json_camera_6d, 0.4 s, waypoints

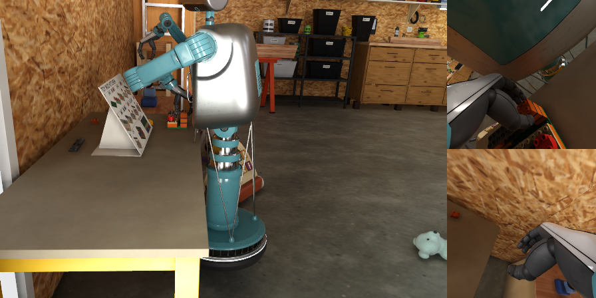R -416 -500 2086, -5 95 31, -97 -12 22, 40, tips 15 19 124, 21 74 125, 4 74 125. L -196 -180 1902, -3 95 32, -99 1 -12, 35, tips 14 -21 124, 21 -70 125, 4 -71 125. Base. Camera 1223, 5 -95 -31
{"right": {"position": [-0.416, -0.500, 2.086], "rotation": [-0.242, 0.290, -0.926, -0.969, -0.121, 0.215], "gripper": 0.040, "thumb": [0.015, 0.019, 0.124], "index": [0.021, 0.074, 0.125], "middle": [0.004, 0.074, 0.125]}, "left": {"position": [-0.196, -0.180, 1.902], "rotation": [0.113, 0.326, -0.939, -0.993, 0.006, -0.118], "gripper": 0.035, "thumb": [0.014, -0.021, 0.124], "index": [0.021, -0.070, 0.125], "middle": [0.004, -0.071, 0.125]}, "base": [0.000, 0.000, 0.000]}

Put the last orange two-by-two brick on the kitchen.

{"right": {"position": [-0.416, -0.500, 2.086], "rotation": [-0.242, 0.290, -0.926, -0.969, -0.120, 0.215], "gripper": 0.040, "thumb": [0.015, 0.018, 0.124], "index": [0.021, 0.074, 0.125], "middle": [0.004, 0.074, 0.125]}, "left": {"position": [-0.216, -0.286, 1.843], "rotation": [0.433, 0.309, -0.847, -0.901, 0.112, -0.420], "gripper": 0.040, "thumb": [0.015, -0.019, 0.124], "index": [0.021, -0.074, 0.125], "middle": [0.004, -0.074, 0.125]}, "base": [0.000, 0.000, 0.000]}
